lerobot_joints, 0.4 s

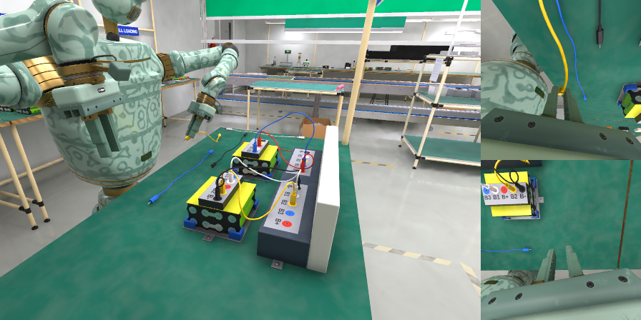R joints 133 84 -100 132 144 -121 79, 370 -347 249, 15 3 -99, 19 -98 0, 21. L joints 119 50 -119 139 125 -55 146, 286 101 130, -28 -45 -85, 85 -52 0, 13. Torso joints 267. Base. Camera 752 -695 431, -29 86 -41, 95 32 1
{"right_j1.pos": 133.2, "right_j2.pos": 83.9, "right_j3.pos": -99.5, "right_j4.pos": 132.2, "right_j5.pos": 143.9, "right_j6.pos": -120.7, "right_j7.pos": 79.5, "right_grip.pos": 19, "left_j1.pos": 118.8, "left_j2.pos": 50.2, "left_j3.pos": -119.3, "left_j4.pos": 139.1, "left_j5.pos": 125.4, "left_j6.pos": -54.7, "left_j7.pos": 146.3, "left_grip.pos": 11, "t1.pos": 266.8, "forward.pos": 0.0, "left.pos": 0.0, "turn_left.pos": 0.0}

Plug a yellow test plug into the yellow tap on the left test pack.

{"right_j1.pos": 133.2, "right_j2.pos": 83.9, "right_j3.pos": -99.5, "right_j4.pos": 132.2, "right_j5.pos": 143.9, "right_j6.pos": -120.7, "right_j7.pos": 79.4, "right_grip.pos": 19, "left_j1.pos": 128.7, "left_j2.pos": 41.9, "left_j3.pos": -117.8, "left_j4.pos": 133.8, "left_j5.pos": 133.6, "left_j6.pos": -68.8, "left_j7.pos": 146.7, "left_grip.pos": 0, "t1.pos": 266.8, "forward.pos": 0.0, "left.pos": 0.0, "turn_left.pos": 0.0}
